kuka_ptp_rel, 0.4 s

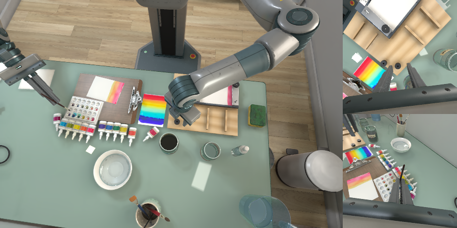R joints 99 72 -99 108 -79 46 -13, 653 -341 141, 48 48 -73, 71 -70 0, 5. L joints 99 30 -102 92 -82 82 20, 647 150 74, -1 0 -100, 65 76 -1, 48. Torso joints 558. Base. Camera 863 145 770, -31 -5 -95, -12 99 -1

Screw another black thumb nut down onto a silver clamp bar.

R: PTP_REL {A1 -0.02, A2 0.00, A3 0.00, A4 -0.03, A5 0.04, A6 -0.01, A7 -0.06}
R: GRIP(0.0)
L: PTP_REL {A1 0.00, A2 -0.27, A3 0.02, A4 -0.14, A5 -0.26, A6 0.11, A7 0.67}
